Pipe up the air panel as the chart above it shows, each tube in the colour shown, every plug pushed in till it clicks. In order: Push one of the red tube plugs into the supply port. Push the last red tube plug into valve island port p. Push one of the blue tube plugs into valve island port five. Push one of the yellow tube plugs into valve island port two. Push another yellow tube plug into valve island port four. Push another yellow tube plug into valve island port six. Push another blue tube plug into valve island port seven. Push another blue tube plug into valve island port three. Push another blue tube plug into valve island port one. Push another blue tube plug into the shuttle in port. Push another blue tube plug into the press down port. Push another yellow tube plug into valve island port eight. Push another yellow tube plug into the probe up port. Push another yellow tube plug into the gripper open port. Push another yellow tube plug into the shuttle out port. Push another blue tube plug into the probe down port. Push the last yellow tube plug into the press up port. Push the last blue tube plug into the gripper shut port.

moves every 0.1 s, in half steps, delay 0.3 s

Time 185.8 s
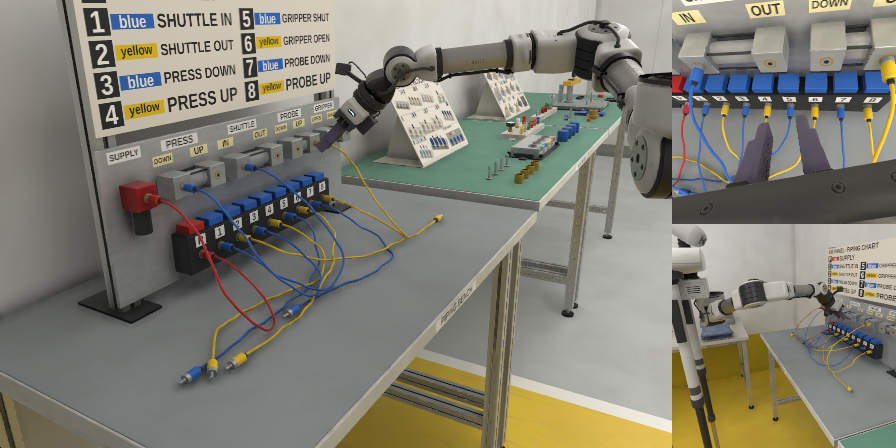C519 R487561546431571517525500597025e616512526

R480534396498474500500
R480536396498474500500
R478536395500474500500
R480538398500474498500
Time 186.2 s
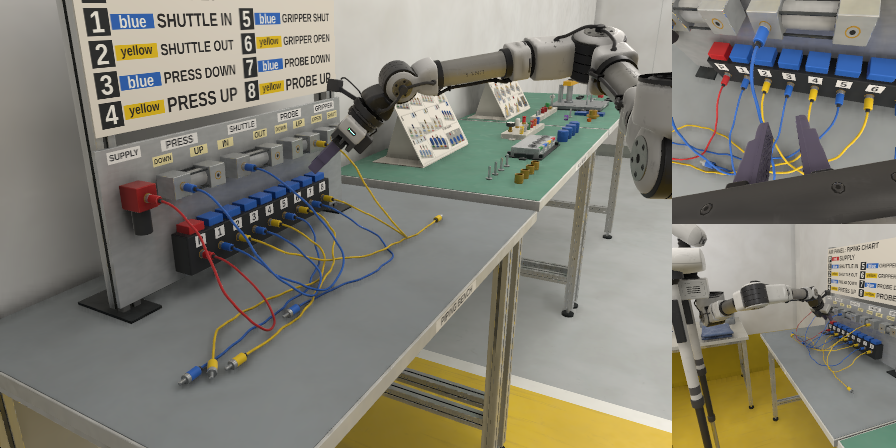C519 R483566528429570506509500600025e614514526

R480538398500474498500
R480540399498474498500
R480540399498474498500
R482542400501474496500
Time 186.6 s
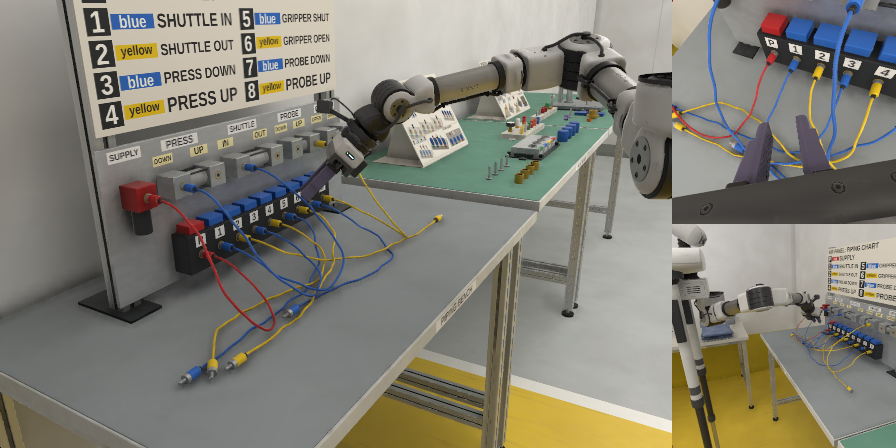C519 R479574507430571494491500600025e607518527

R482542398501474496500
R480542399501476496500
R479544401501476496500
R481546402503474494500
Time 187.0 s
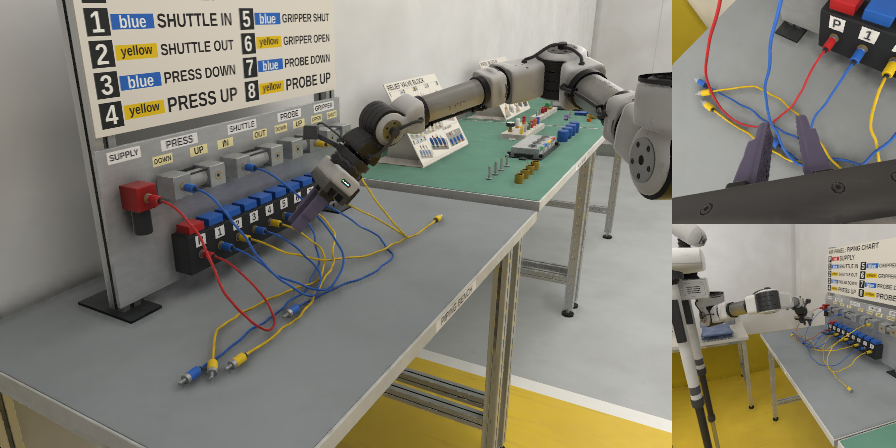C519 R475582486434573481473500596025e597522527

R481546402503474494500e426514482
R481546402503474494500e423518477
R481546402501476496500
R481548406500476500500
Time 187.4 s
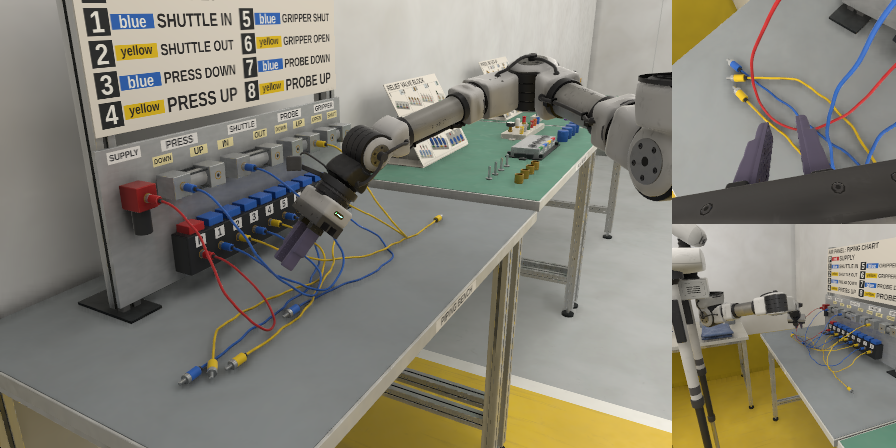C519 R471592466441575471456500590025e583526525

R477546415497476504500
R471542443495476507500
R462534474492480509500
R461522502493488507500
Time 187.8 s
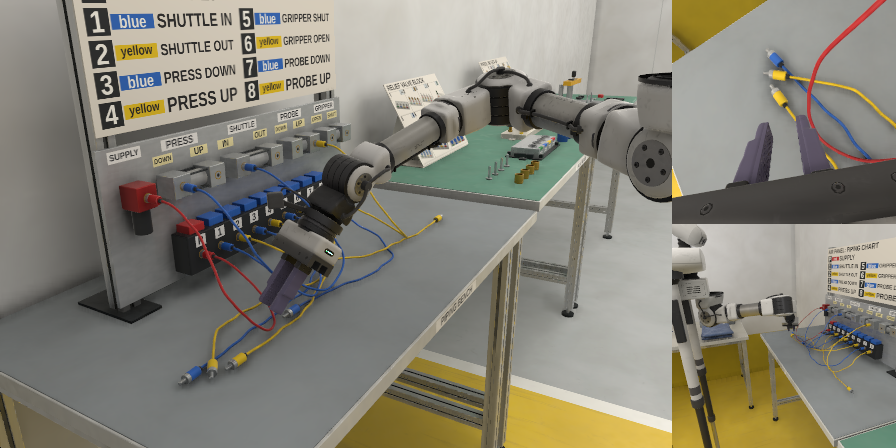C519 R467601447447576461441500581025e569533520

R467512515495494505500
R481506515
R493502507
hold
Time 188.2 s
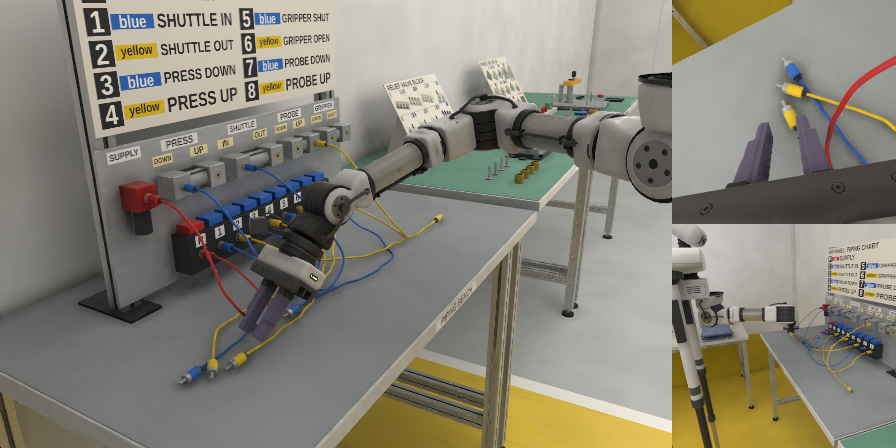C519 R459607445448571453433501574025e565543518

hold
hold
R490508488
R481518477
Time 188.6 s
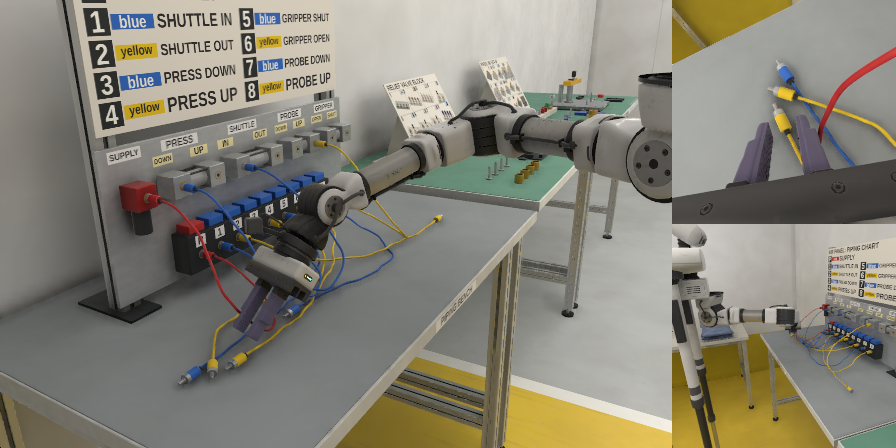C519 R459607446448571453433501575025e565544518

R480530472500502500500
R486536484
R493532493
R498526498
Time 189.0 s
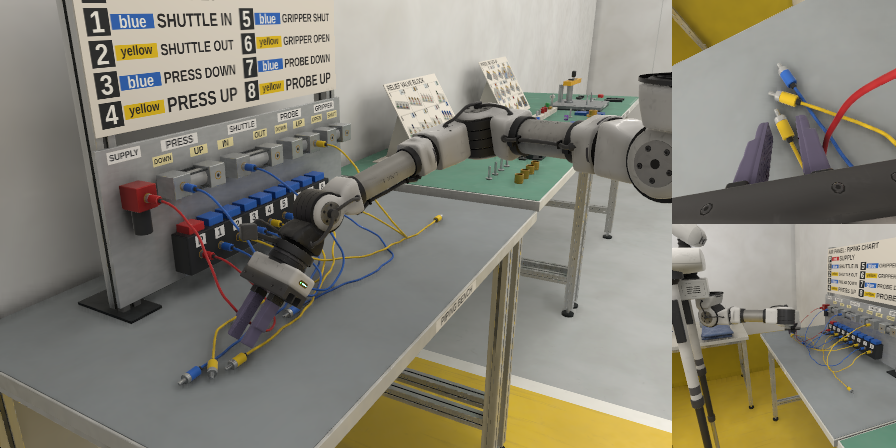C519 R456610442448571453434501575025e561546516

hold
hold
R500500500
R500500500500500500474
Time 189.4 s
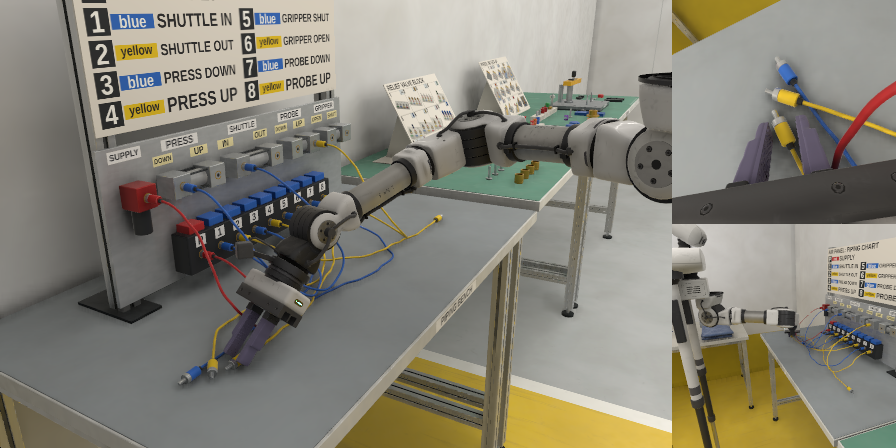C519 R455615441447571453434501575025e559549515

hold
hold
hold
hold
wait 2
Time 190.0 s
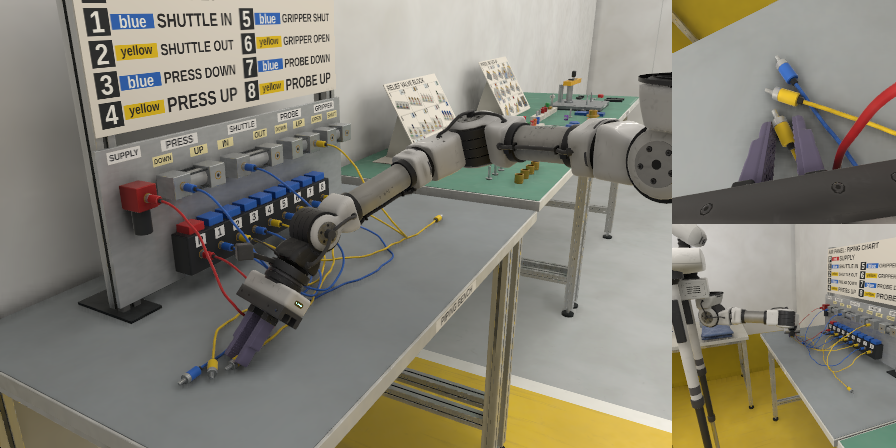C519 R455615441447571453434501575014e559548515

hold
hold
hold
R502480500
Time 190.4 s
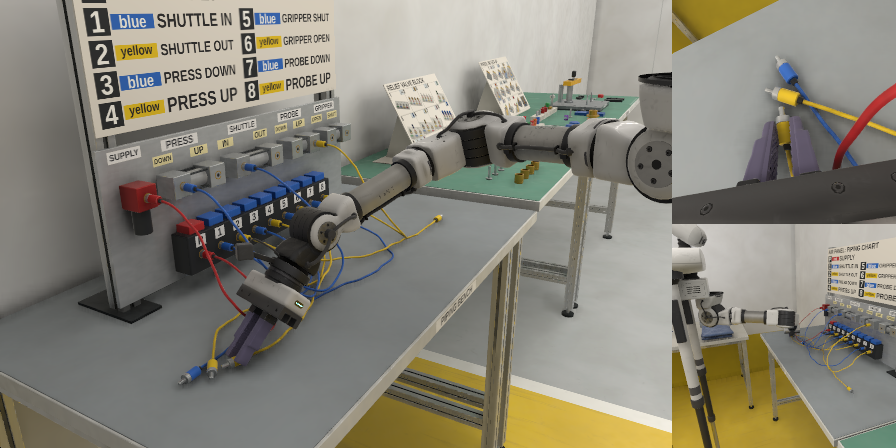C519 R455615441447571453434501575013e559548515

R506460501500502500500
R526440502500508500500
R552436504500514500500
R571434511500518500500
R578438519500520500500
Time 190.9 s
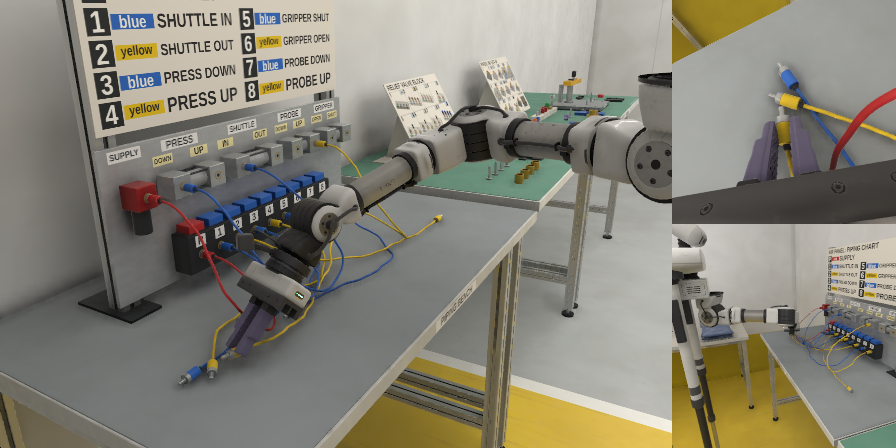C519 R457608441446571454436501577014e561543516

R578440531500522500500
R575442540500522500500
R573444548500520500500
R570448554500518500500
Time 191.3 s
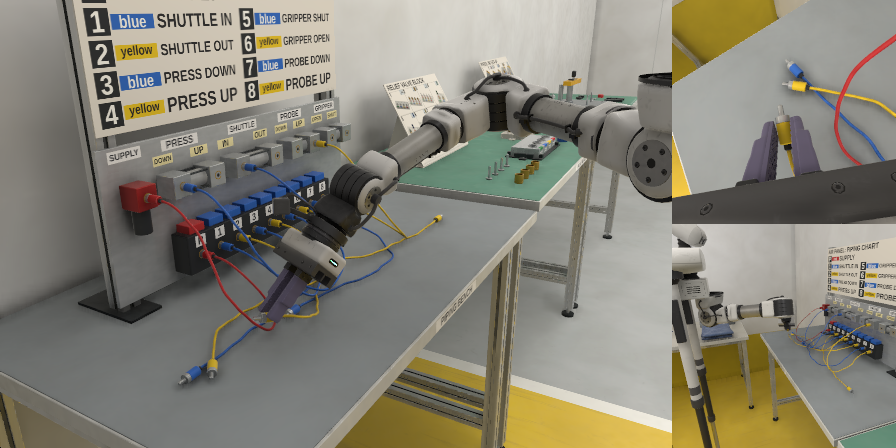C519 R472595445440571463447500585013e575531523

R569452560498518500500e599458514
R568454566498518498500e606456509
R566456567500518498500e607460503
R565458571500518498500e608466495
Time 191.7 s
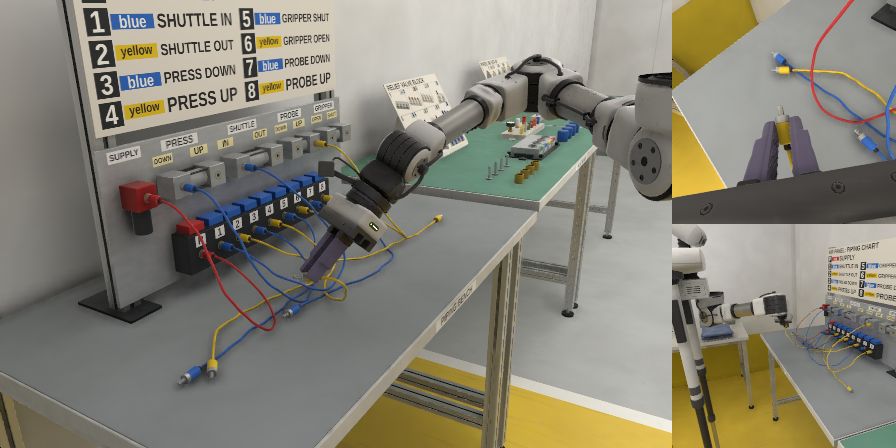C519 R487585456435570471460500591013e594524527

R561460575500518500500e609468489
R561462577500518500500e608472481
R556464580500518500500e603478476
R553464584500520500500
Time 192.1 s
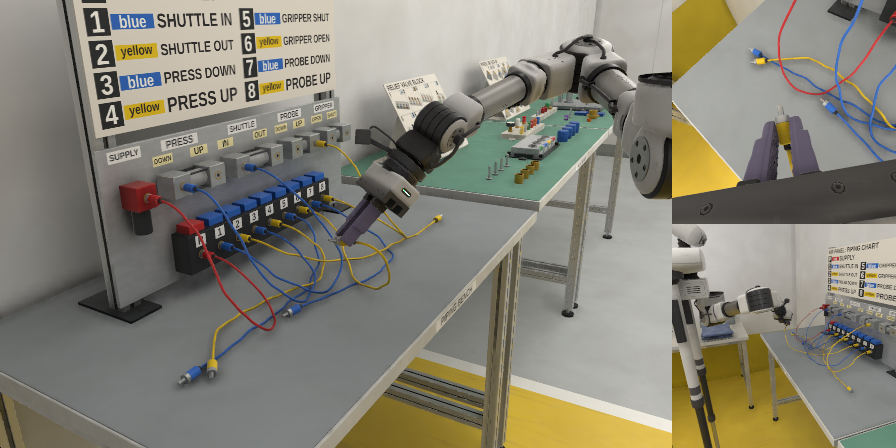C519 R502575472432571481473501596013e616516527

R549466585500520500500
R549468587500520500500
R544468590500520500500
R544468592500520500500
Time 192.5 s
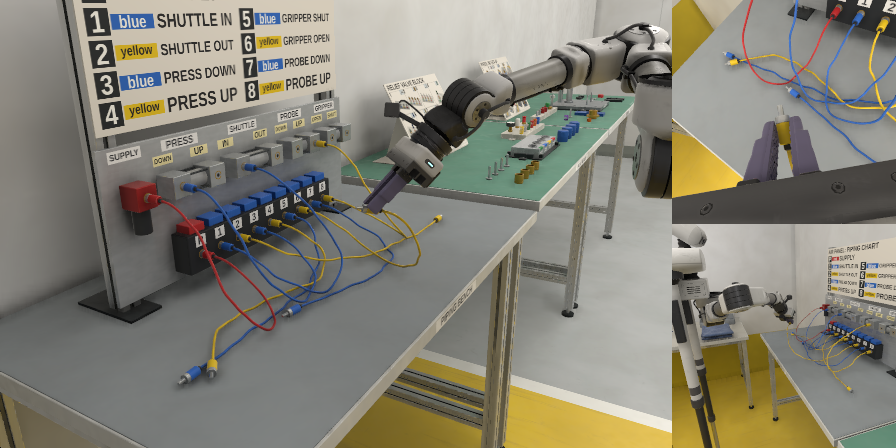C519 R511569487430571489485501599013e637513522

R542468592500520500500
R542470592500522498500
R540472594500522498500
R537476595502522500500
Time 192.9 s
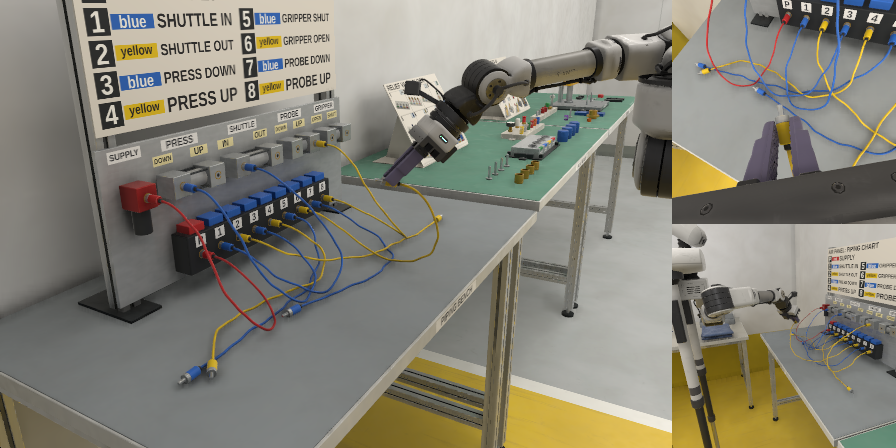C519 R521561508429571500501501600013e651514516

R535480599502522500500
R533482598500522500500
R530486600500522500500
R526490601500524500500
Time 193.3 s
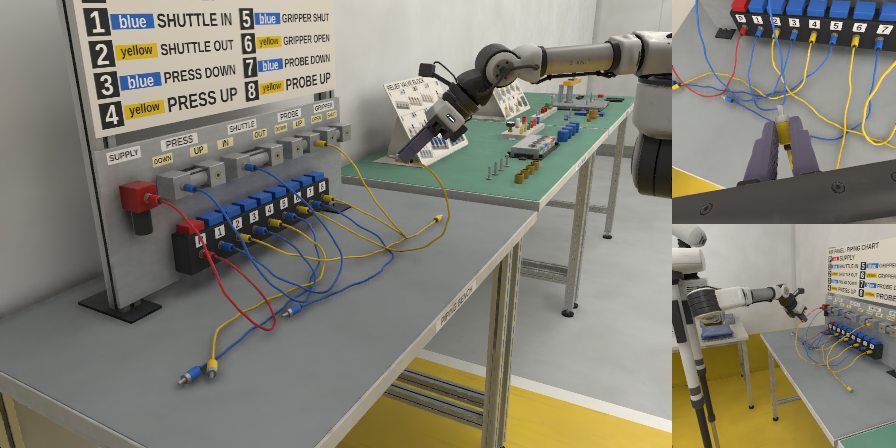C519 R528557525430571510514500599013e659515512

R520496604500526500500
R509500605500526500500
R499504605502524500500
R489504604502524498500
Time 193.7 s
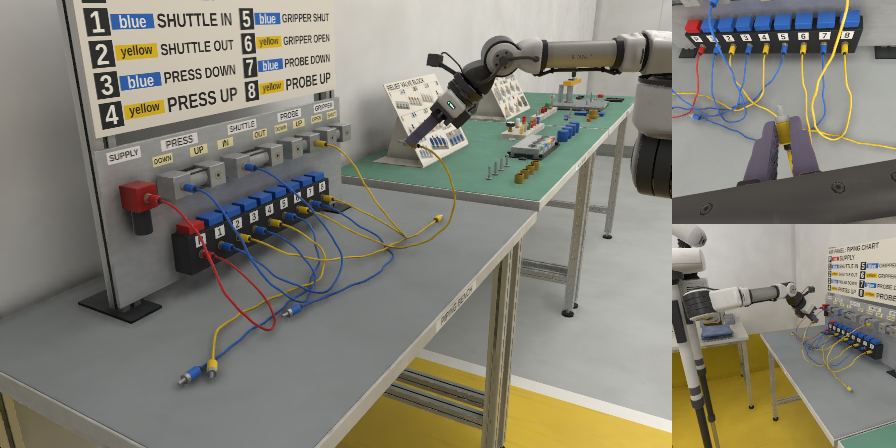C519 R533555545433571521530501595013e660515511

R479506602500522500500
R470506600500520500500
R458510597502516500500
R449512589502512500500
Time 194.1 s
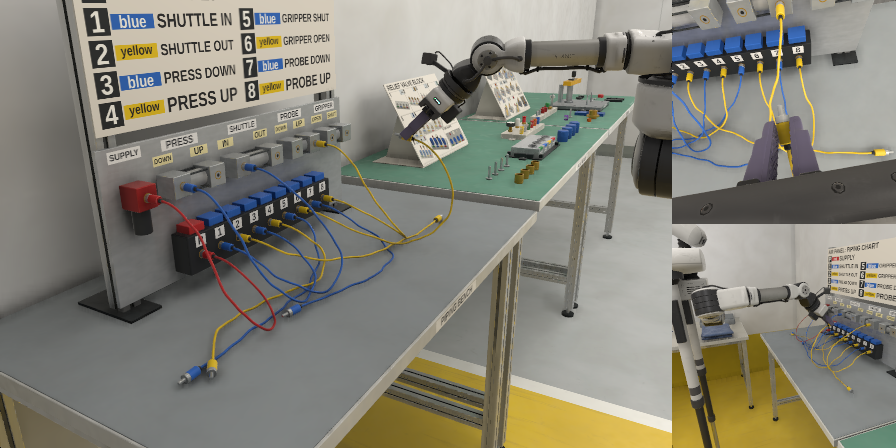C519 R531556569438571532547501588013e653514515

R438518581502508500500
R431522574
R426524567
R427524561
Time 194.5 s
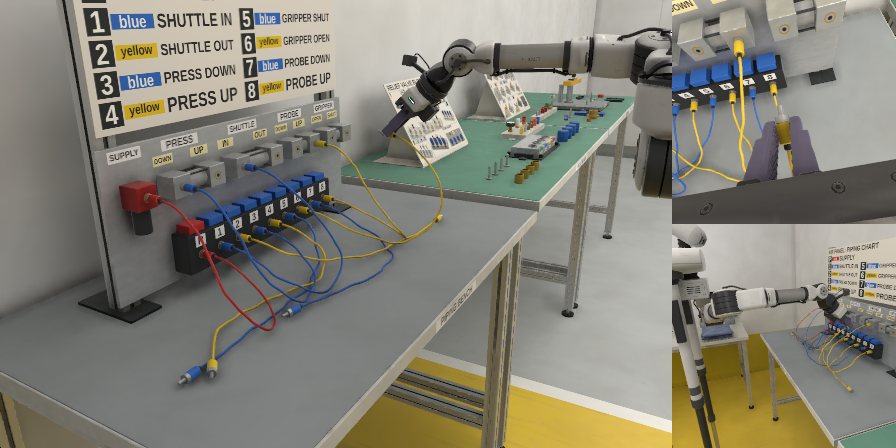C519 R522558585440571537553501585013e638517523

R433518550
R443512539
R455506529
R467502519
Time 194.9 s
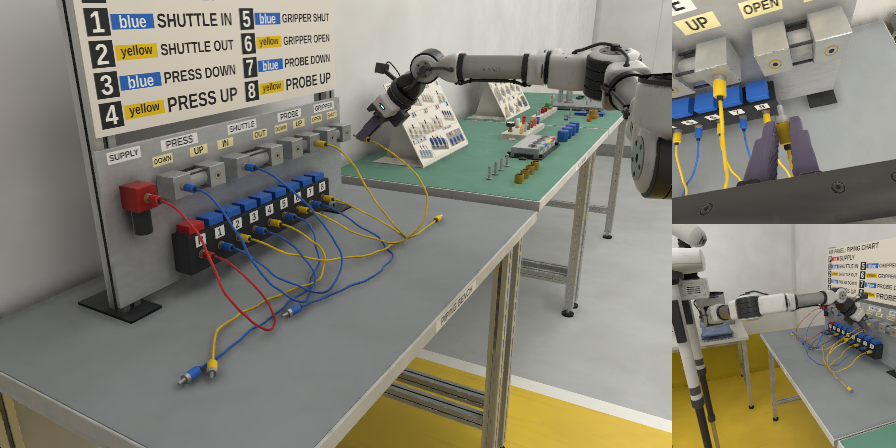C519 R507563599440571537553500585013e620524528

R482500509
hold
hold
hold
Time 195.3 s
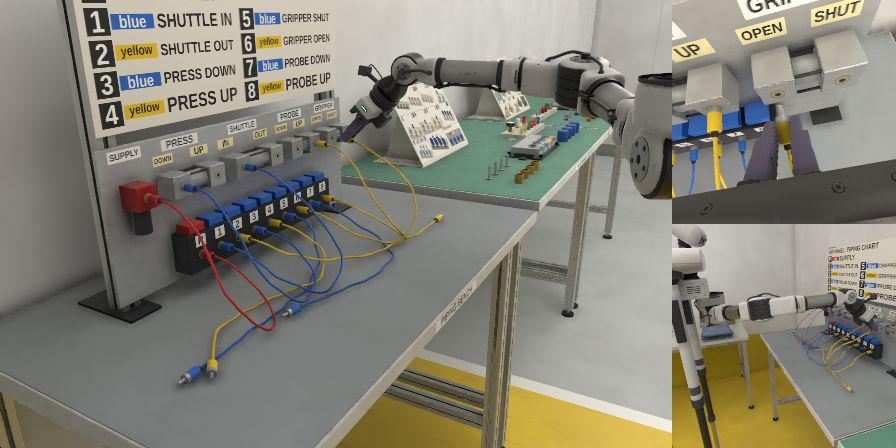C519 R501564602440571538553500585013e610526529

R498500500
hold
R509500493500502500500
R527502484
R548510479500508500500
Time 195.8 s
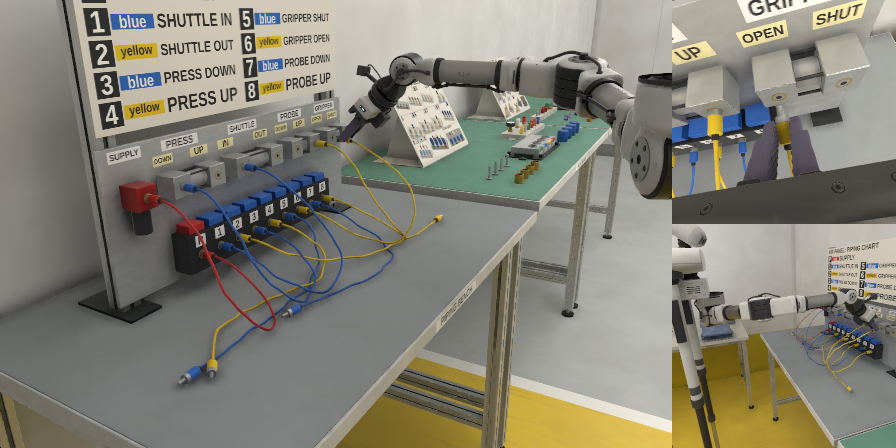C519 R501563602440571538553500585013e610526529

R566526478500518500500
R578542480500528500500
R586550483498536500500
R587552486498540500500
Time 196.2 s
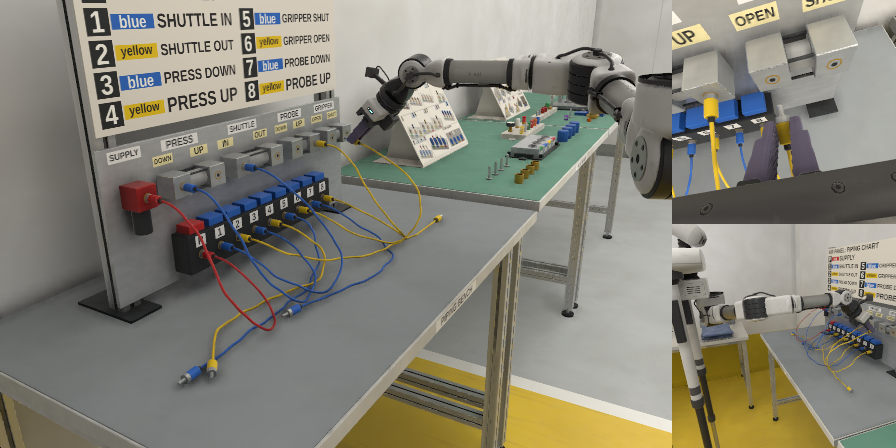C519 R509566599443571542559500581013e620523528

R589554486498540500500
R589554486500540498500
R589554486500542498500
R587554486500542500500
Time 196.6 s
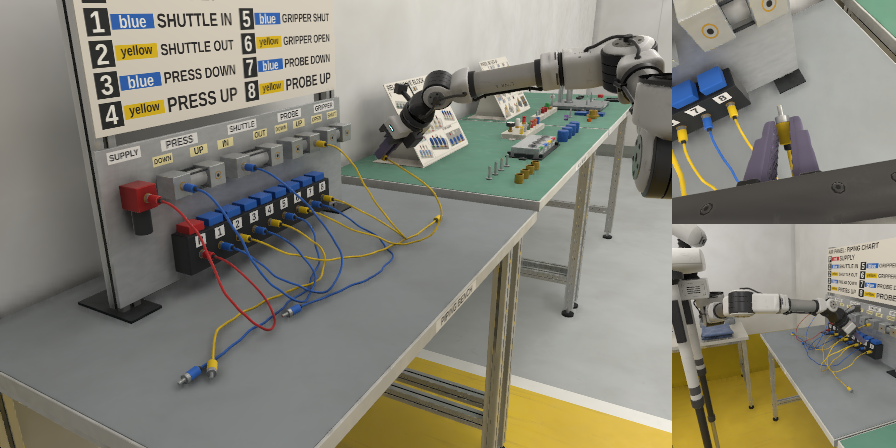C519 R527576595455571555578500563013e633517524

R587554486498542500500e534512491
R589554486498542500500e530514493
R587554486500540500500e527518494
R587554486500540500500
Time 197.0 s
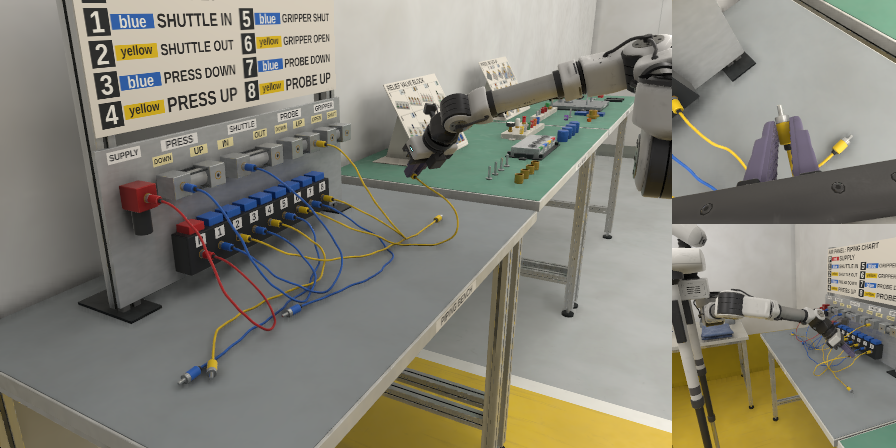C519 R545587593473571565593500538013e641519522

R587556486500542500500
R583556485500542500500
R578554484500540498500
R560552490500538498500
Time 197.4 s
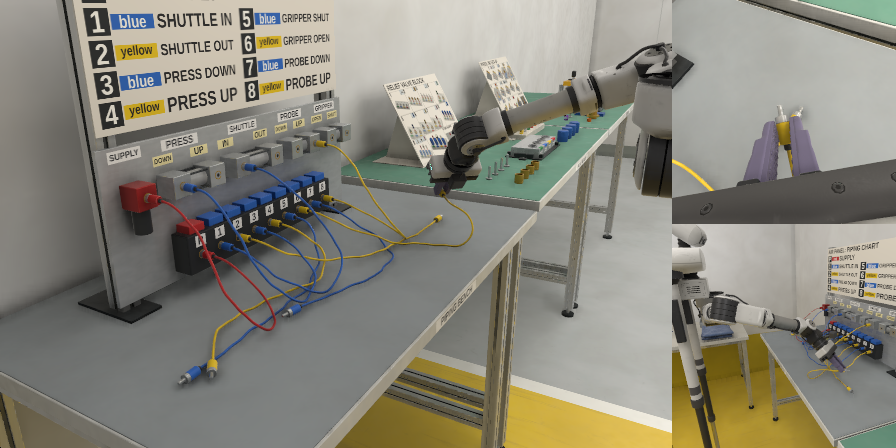C519 R563598590493571570599500510013e647524521

R538554492500534498500e482530513
R515550496500524500500e477530515
R504538499500512500500
R500524500498504500515
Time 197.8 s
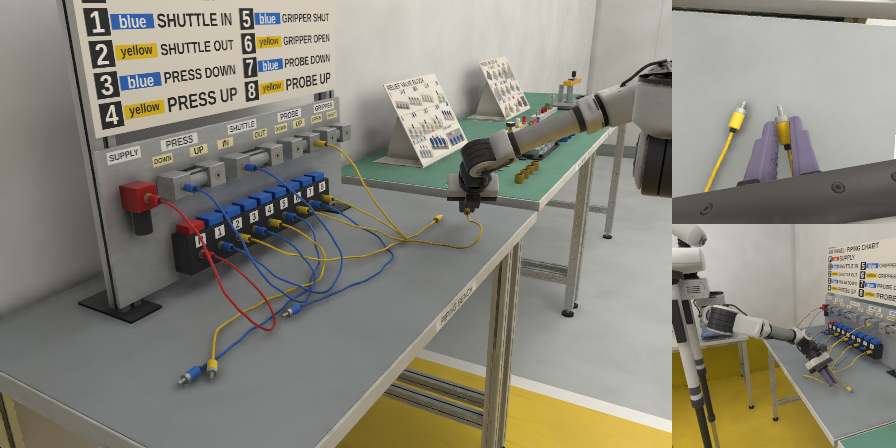C519 R576609587512571570599500484013e647531522

R500510500500500500509
R500502500500500500500
hold
hold
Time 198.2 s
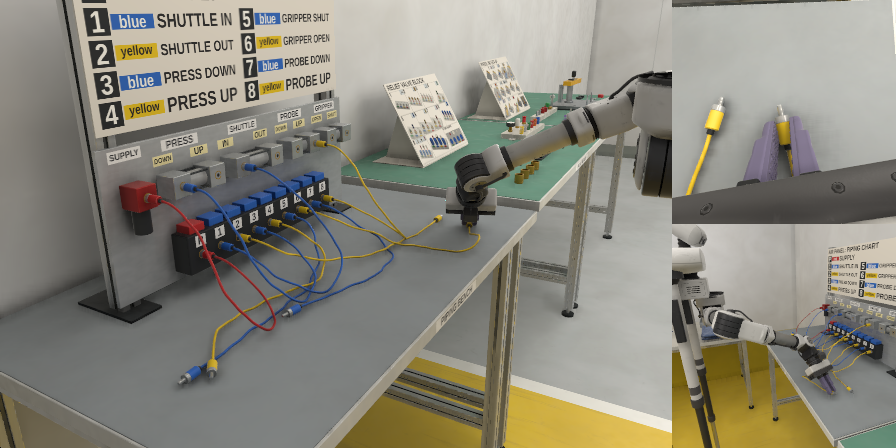C519 R576615587516571569598500478017e645534524

hold
hold
hold
hold
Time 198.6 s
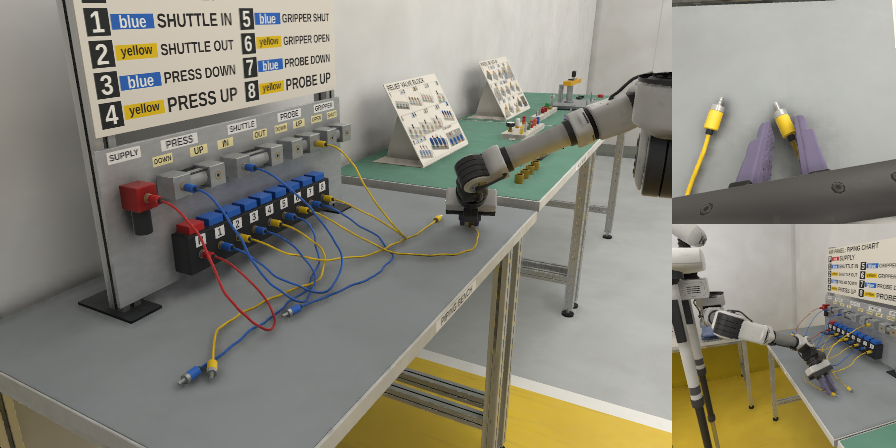C519 R576615587516571569598500478022e645534524

hold
hold
hold
hold
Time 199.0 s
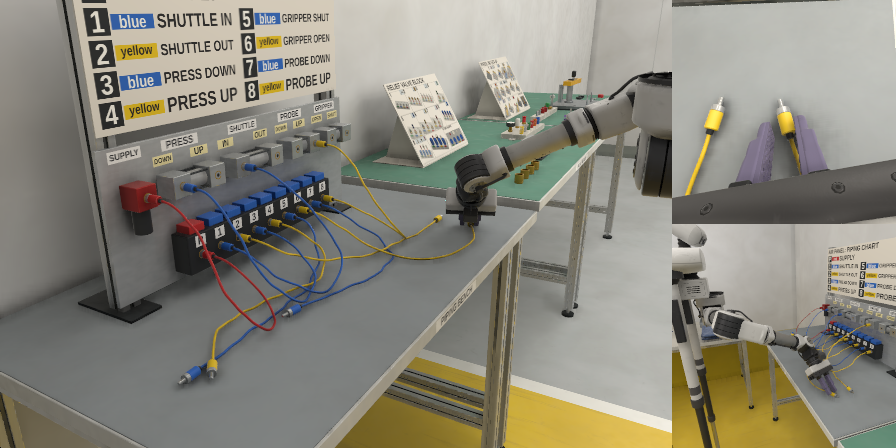C519 R576615587516571569598500478022e645534524

hold
hold
R500486498500500500503
R499470496
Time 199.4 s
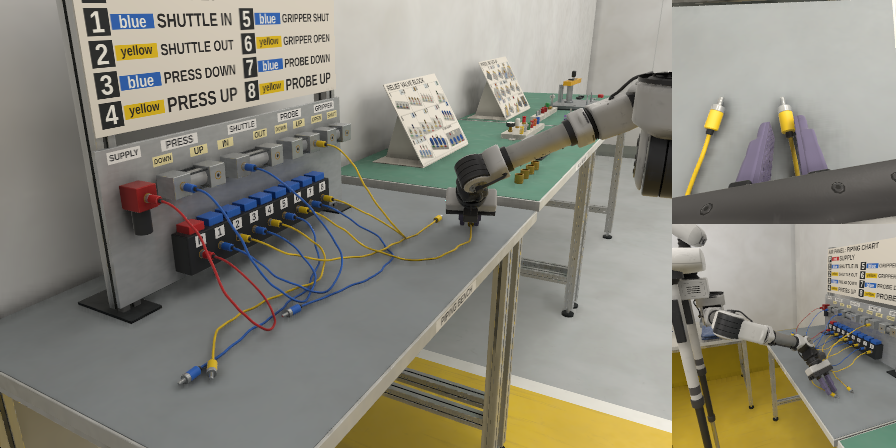C519 R576615587516571569598500478022e645534524

R497456481
R496452465
R495454457500500500495
R496464461
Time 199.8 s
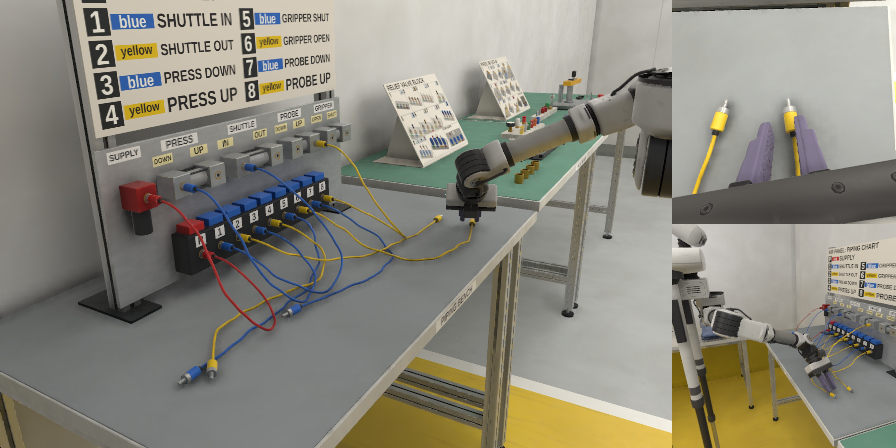C519 R576610586516571569598500478025e646531523

R499486471
R499506484500500500506
hold
hold
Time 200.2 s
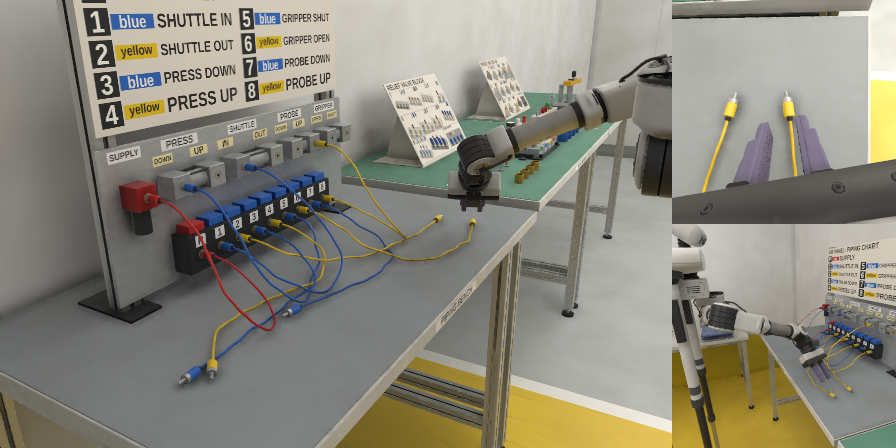C519 R575603578516571569598500478020e648527521

R500502500
hold
hold
hold
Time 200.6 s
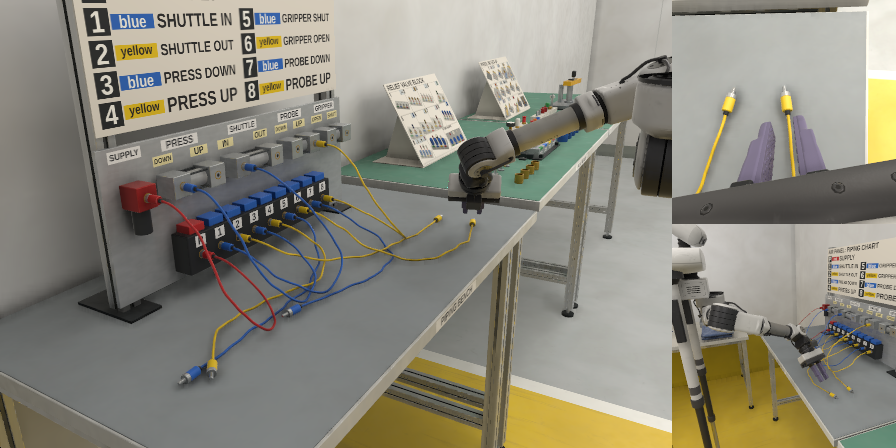C519 R575604577515571569598500478021e648527521

hold
R506508515
R509518532500502500500
R515528545500504500500
R514532551500506500500e489520508
R513534545e487516508
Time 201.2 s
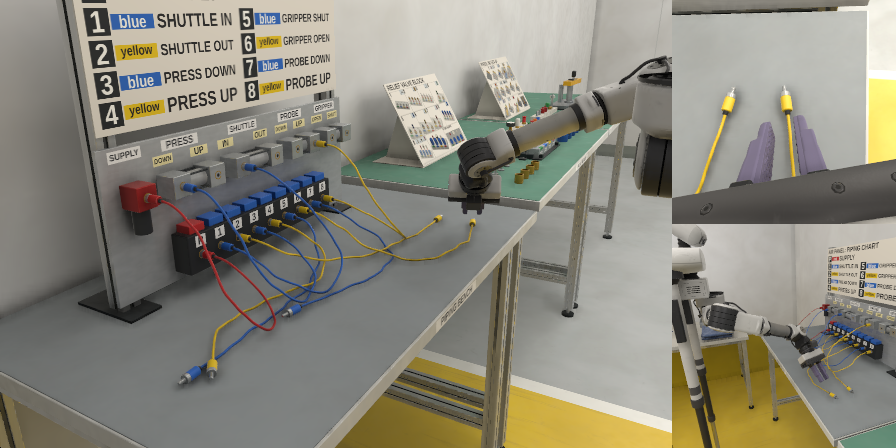C519 R576605579516571569598500478021e648529522

R509534530500504500500e487520508
R506528515
R501522504
R500512500
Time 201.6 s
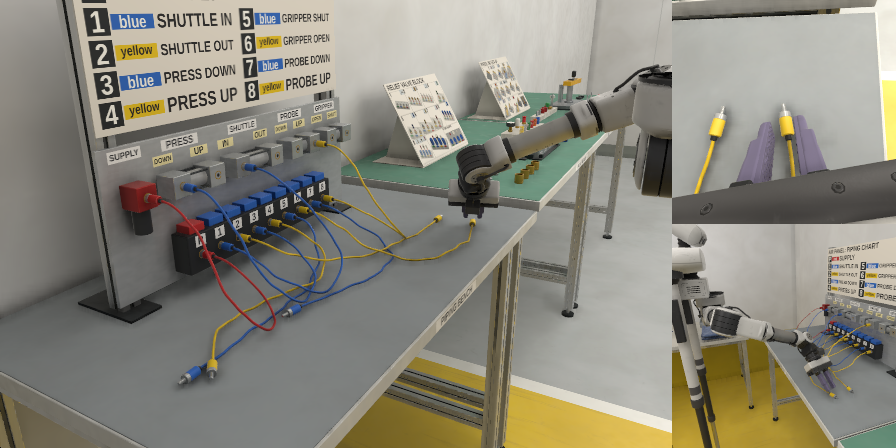C519 R579612588518571568597500475021e646533523

hold
hold
R500500500500500500479
hold
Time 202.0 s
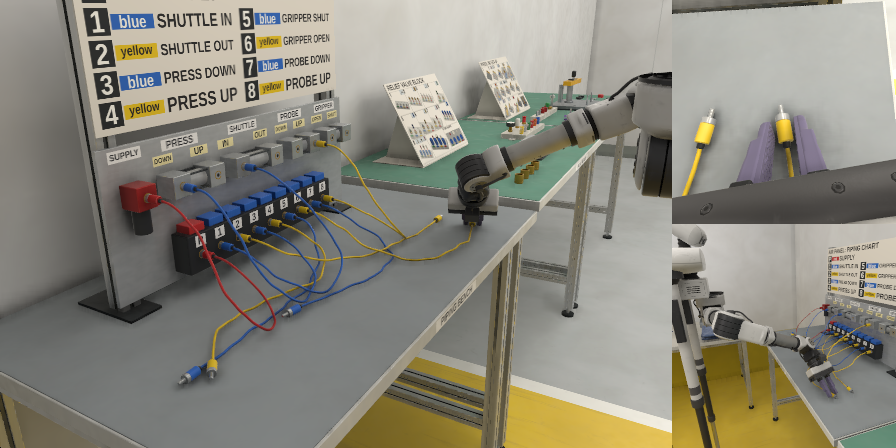C519 R579615589519571568597500474021e645535524

hold
hold
hold
hold
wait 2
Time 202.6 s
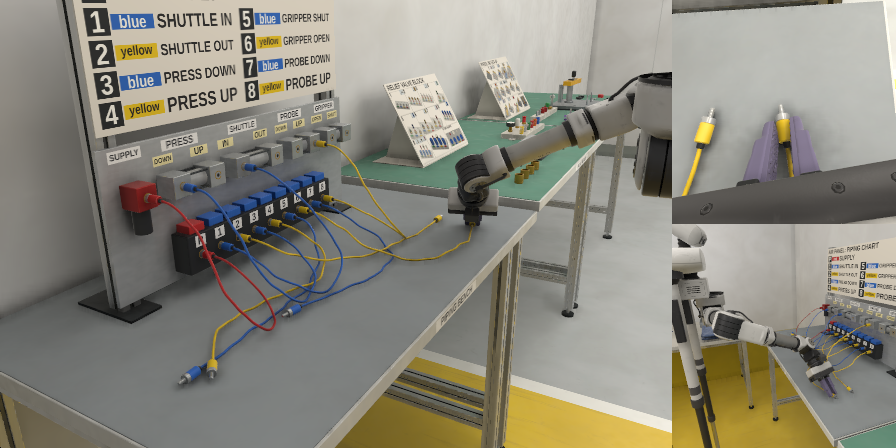C519 R579615589519571568597500474013e645535524

R500480500
R495462493500498500500
R477456470500486500500
R456468444500474500500
R443476428500464500500
R439486423500462500500e507478493
R438490421500462500500e501478496
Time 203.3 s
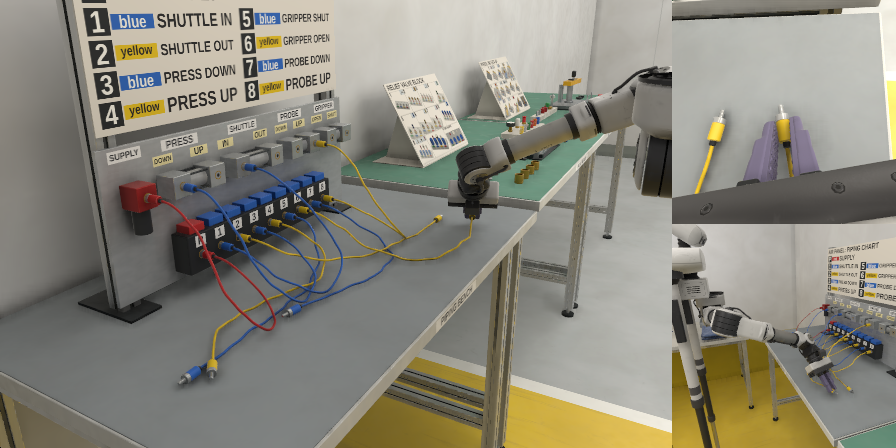C519 R576609585514571569598500480013e647530522

R436494419500462500500
R436494419500460500500
R438494421498460500500
R438494421498462500500e487490504
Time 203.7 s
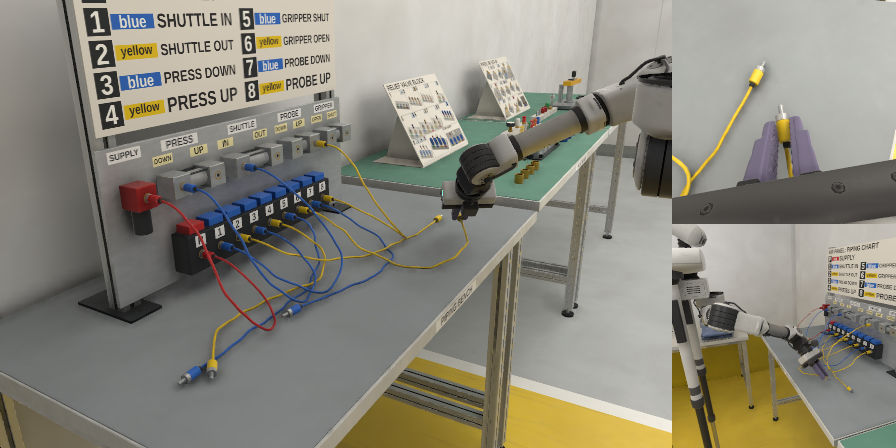C519 R564606570496571571600500506013e647526521

R438496421500462500500e485490506
R436498419500460502500e485494506
R436498419500460502500e481498507
R438496419500462500500e476498510
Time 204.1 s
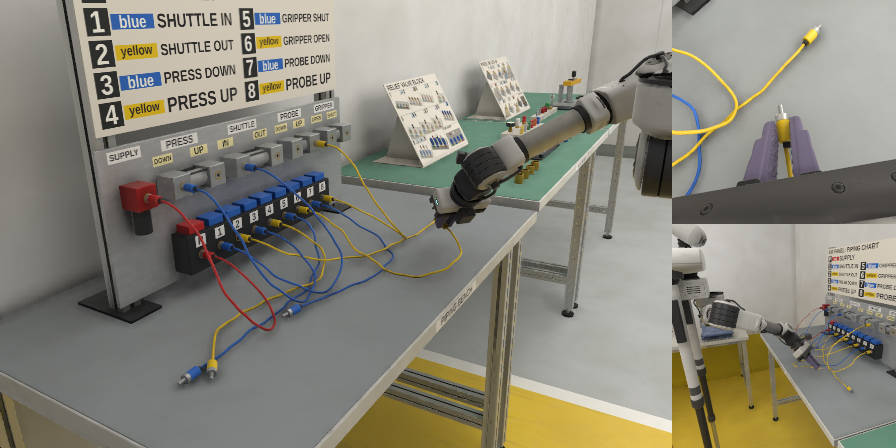C519 R551605553477571567594499533013e645525522

R438498419500462500500e470498511
R438498419500460500500e468498511
R438498419500460500500e464498512
R438498417498462500500e461500514
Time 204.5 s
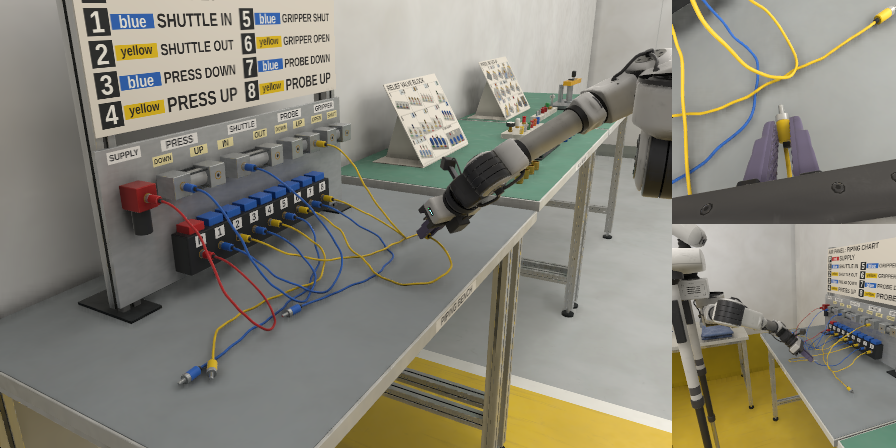C519 R538604537460571558582500557013e640524524

R438498417498462500500e455500513
R438498419500462500500e451498512
R438498419500460502500e450498510
R438498417500460502500e448498510
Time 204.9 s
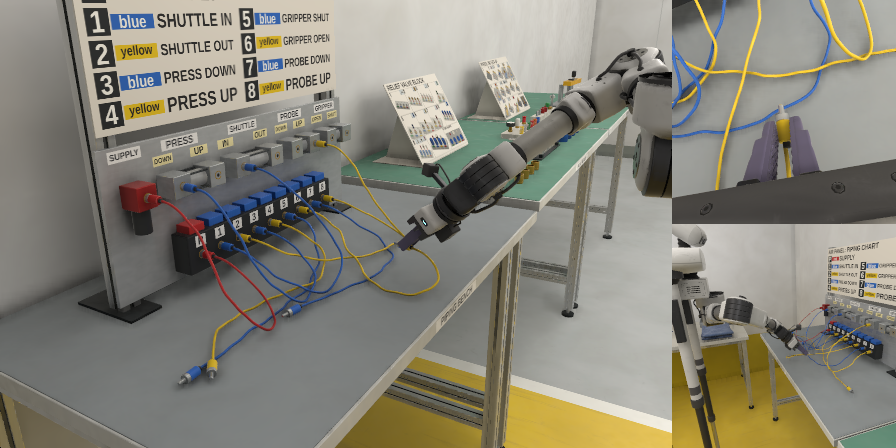C519 R526604520446571545563500577013e632524526

R438498417500460500500e442496509
R438498417500462500500e434494506
R438498419500462500500e433492503
R440498419498462500500e435490502
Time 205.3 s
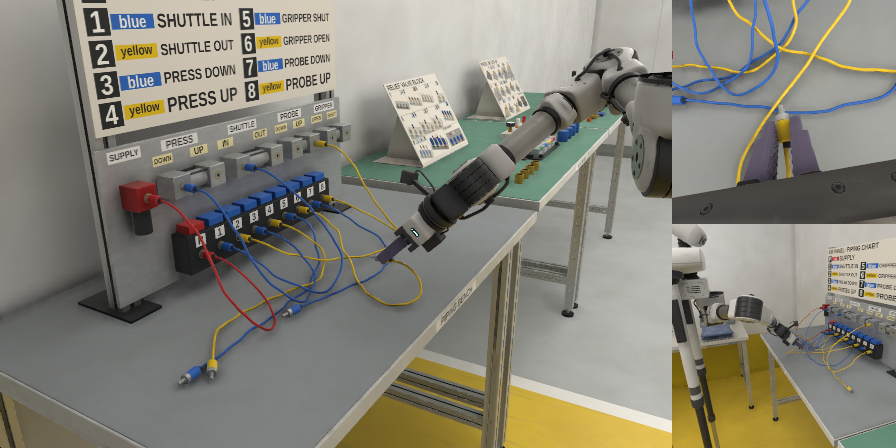C519 R512603501434571526537500593013e620524528

R440496417498460500500e430488497
R440496417500460500500e424486492
R440496417500460502500e423484488
R440496417500462500500e425496488
